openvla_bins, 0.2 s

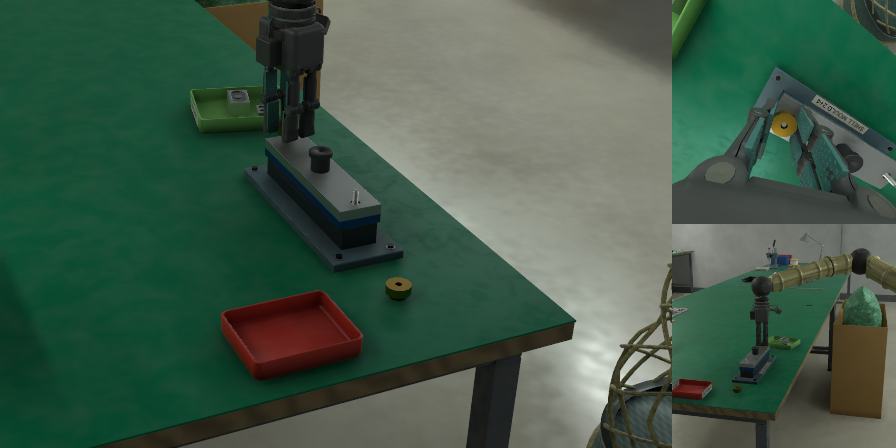R -66 -143 1567, -4 88 47, 65 38 -65, 28. Base. Camera 716, 4 -88 -47

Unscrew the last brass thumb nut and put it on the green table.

128 128 128 131 57 90 1 128 128 128
